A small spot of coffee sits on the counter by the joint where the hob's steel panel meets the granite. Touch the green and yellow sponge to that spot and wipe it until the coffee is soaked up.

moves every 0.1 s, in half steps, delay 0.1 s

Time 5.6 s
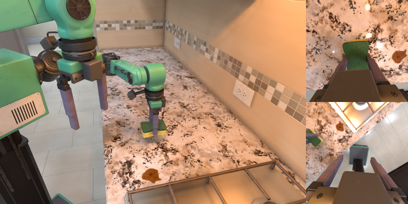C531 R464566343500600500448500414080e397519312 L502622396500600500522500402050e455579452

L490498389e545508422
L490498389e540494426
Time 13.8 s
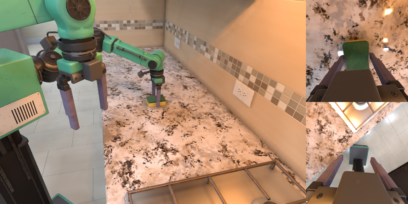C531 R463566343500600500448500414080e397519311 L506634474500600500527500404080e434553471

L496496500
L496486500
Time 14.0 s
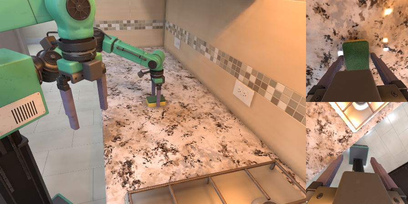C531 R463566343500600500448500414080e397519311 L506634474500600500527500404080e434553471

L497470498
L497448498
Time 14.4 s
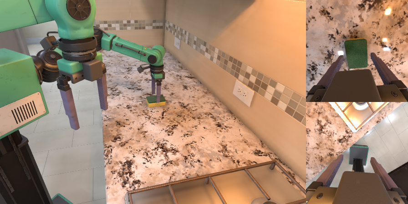C531 R463566343500600500448500414080e397519311 L505624474500600500527500404080e431551472

L475414487
L468418483
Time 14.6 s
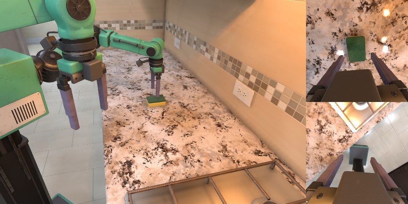C531 R463566343500600500448500414080e397519311 L503614473500600500527500404080e428548473

L469430481500500500500
L476448485
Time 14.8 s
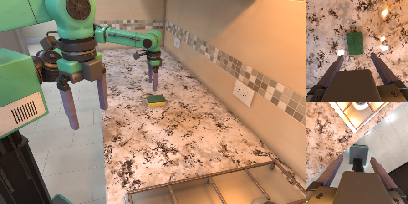C531 R463566343500600500448500414080e397519312 L500607471500600500527500404080e425546473

L485466491
L490484497
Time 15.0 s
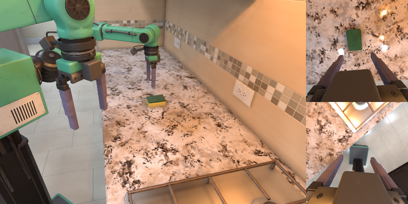C531 R463566343500600500448500414080e397519312 L498603470500600500527500404080e423545473

hold
hold
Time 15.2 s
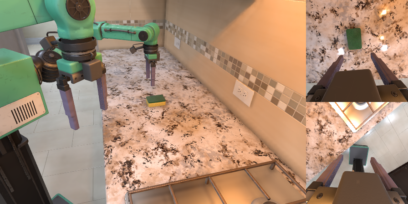C531 R464566343500600500448500414080e397519312 L498602470500600500527500404080e423545473

hold
hold
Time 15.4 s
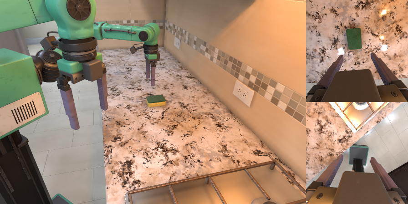C531 R463566343500600500448500414080e397519312 L498602470500600500527500404080e423545473

hold
hold
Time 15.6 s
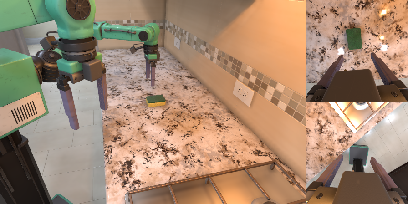C531 R463566343500600500448500414080e397519312 L498602470500600500527500404080e423545473

hold
hold
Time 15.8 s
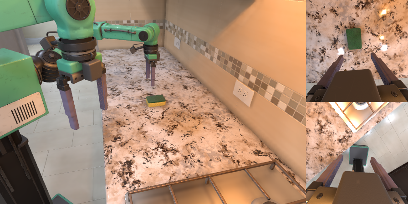C531 R463566343500600500448500414080e397519312 L498602470500600500527500404080e423545473

hold
hold
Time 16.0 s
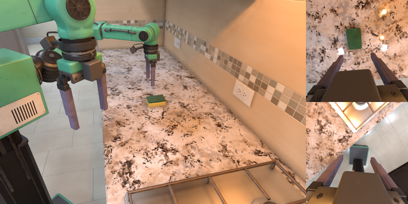C531 R463566343500600500448500414080e397519312 L498602470500600500527500404080e423545473

hold
hold
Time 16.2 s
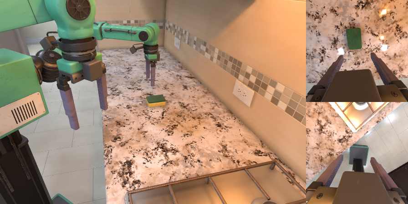C531 R463566343500600500448500414080e397519312 L498602470500600500527500404080e423545473

hold
hold
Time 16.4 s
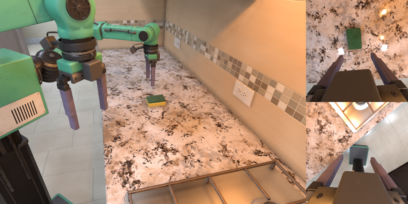C531 R463566343500600500448500414080e397519312 L498602470500600500527500404080e423545473

hold
hold
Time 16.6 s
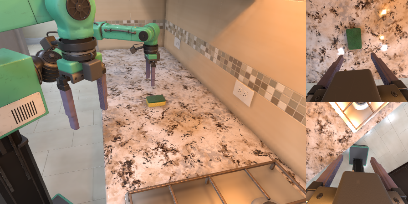C531 R463566343500600500448500414080e397519312 L498602470500600500527500404080e423545473

hold
hold
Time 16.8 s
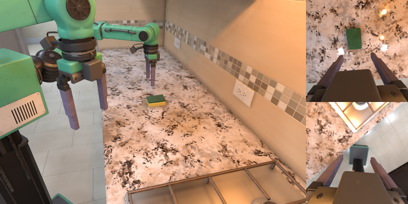C531 R463566343500600500448500414080e397519312 L498602470500600500527500404080e423545473

done
